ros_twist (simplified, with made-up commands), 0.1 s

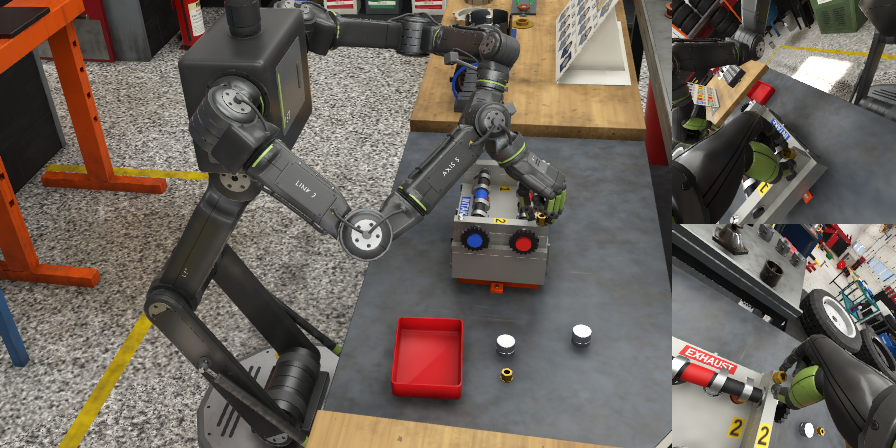R 597 -107 168, 0 0 -100, 99 -14 0, 10, tips 16 29 124, 15 65 126, 7 43 74, -9 40 65, -21 39 60. L 449 109 168, 0 1 -100, 30 95 1, 9, tips 15 -30 125, 15 -65 125, 7 -43 74, -10 -40 66, -21 -39 59. Base. Camera 560 -1371 1026, -23 79 -57, 97 22 -7

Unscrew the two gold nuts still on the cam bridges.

right_twist: {linear: {x: 0.007, y: 0.007, z: 0.009}, angular: {x: 0.05, y: -0.05, z: -1.18}}
right_gripper: {position: 0.007}
right_thumb: {thumb_x: 0.000, thumb_y: 0.000, thumb_z: 0.000}
right_index: {index_x: 0.000, index_y: 0.021, index_z: 0.002}
right_middle: {middle_x: 0.000, middle_y: 0.000, middle_z: 0.000}
right_ring: {ring_x: 0.000, ring_y: 0.000, ring_z: 0.000}
right_little: {little_x: 0.000, little_y: 0.000, little_z: 0.000}
left_twist: {linear: {x: 0.000, y: -0.001, z: -0.008}, angular: {x: -0.06, y: 0.08, z: -0.90}}
left_gripper: {position: 0.005}
left_thumb: {thumb_x: 0.000, thumb_y: 0.000, thumb_z: 0.000}
left_index: {index_x: 0.001, index_y: 0.036, index_z: 0.001}
left_middle: {middle_x: 0.000, middle_y: 0.000, middle_z: 0.000}
left_ring: {ring_x: 0.000, ring_y: 0.000, ring_z: 0.000}
left_little: {little_x: 0.000, little_y: 0.000, little_z: 0.000}
cmd_vel: {linear: {x: 0.000, y: 0.000}, angular: {z: 0.00}}
